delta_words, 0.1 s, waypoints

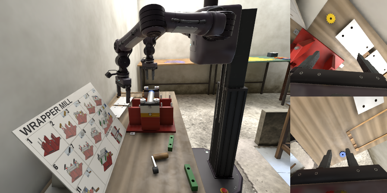R 27 285 1208, 0 100 -1, -88 0 48, 40. L -140 309 854, -7 100 1, -53 -5 84, 110. Base. Camera 440, -1 34 94, 100 4 0

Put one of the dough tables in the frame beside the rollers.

R right 2 down 4 away 22 tipaway 0 L left 50 down 34 away 44 tipaway 4 ccw 38 tipleft 1 B500500500
